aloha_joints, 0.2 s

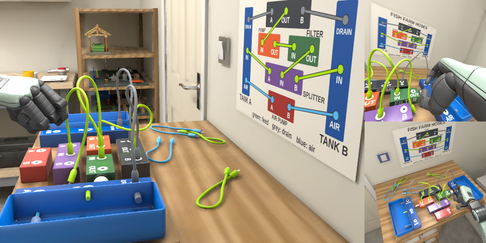R joints -1 -2 135 -15 -69 40, 602 -16 153, 54 15 -83, 73 -57 38, 6, tips 22 39 128, 24 74 130, 8 52 89, -13 49 80. Torso joints 699. Base. Camera 682 -835 371, 22 94 -25, 97 -23 0
[-0.014, -0.039, 2.351, -0.257, -1.213, 0.693, 0.05, 0.022, 0.039, 0.128, 0.024, 0.074, 0.130, 0.008, 0.052, 0.089, -0.013, 0.049, 0.080, 0.699, 0.000, 0.000, 0.000]

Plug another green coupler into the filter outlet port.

[0.002, 0.072, 2.263, -0.223, -1.434, 0.666, 0.05, 0.022, 0.038, 0.128, 0.023, 0.075, 0.130, 0.008, 0.052, 0.090, -0.013, 0.048, 0.079, 0.699, 0.000, 0.000, 0.000]
